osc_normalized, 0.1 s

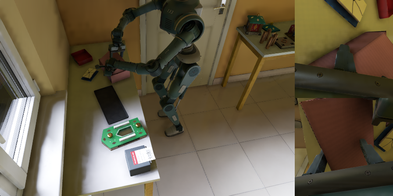R 487 -27 124, 17 5 -98, 95 27 17, 69. L 582 25 64, 26 -59 -77, -29 -80 52, 0. Base. Camera 586 1310 1100, -17 -67 -73, -97 25 0

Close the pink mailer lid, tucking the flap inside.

[-0.015, -0.006, -0.024, 0.000, 0.000, 0.000, -0.24, 0.000, 0.000, 0.000, 0.000, 0.000, 0.000, 1.00, 0.000, 0.000, 0.000]
